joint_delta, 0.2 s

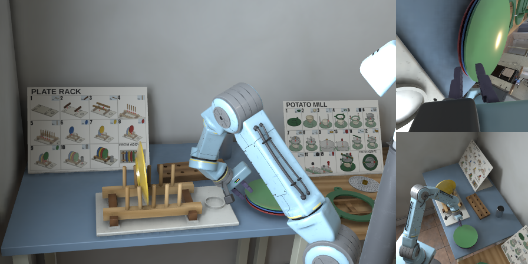R joints -9 39 -30 114 -45 63 28, 422 -208 891, -46 -54 -71, -46 -53 71, 23. Torso joints 467. Camera -153 886 1638, 52 -75 -40, -80 -60 6

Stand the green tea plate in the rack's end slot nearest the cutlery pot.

R506498496510498486504500
